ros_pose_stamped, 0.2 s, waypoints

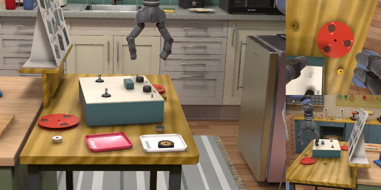R 648 -250 150, 0 0 -100, -92 -39 0, 89, tips 0 -61 177, 15 50 178, -15 51 178. Base. Camera 355 1443 512, 18 -94 -29, -98 -19 2
pose: {position: {x: 0.6478, y: -0.2502, z: 0.1501}, orientation: {x: -0.833, y: 0.553, z: -0.001, w: 0.001}}
gripper: {position: 0.0888}
thumb: {thumb_x: 0.0000, thumb_y: -0.0607, thumb_z: 0.1767}
index: {index_x: 0.0152, index_y: 0.0504, index_z: 0.1779}
middle: {middle_x: -0.0152, middle_y: 0.0509, middle_z: 0.1780}
base: {forward: 0.0000, left: 0.0000, turn_left: 0.000}

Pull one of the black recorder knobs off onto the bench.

pose: {position: {x: 0.6406, y: -0.1994, z: 0.1570}, orientation: {x: -0.833, y: 0.553, z: 0.001, w: -0.001}}
gripper: {position: 0.0697}
thumb: {thumb_x: 0.0000, thumb_y: -0.0516, thumb_z: 0.1767}
index: {index_x: 0.0152, index_y: 0.0377, index_z: 0.1645}
middle: {middle_x: -0.0152, middle_y: 0.0382, middle_z: 0.1657}
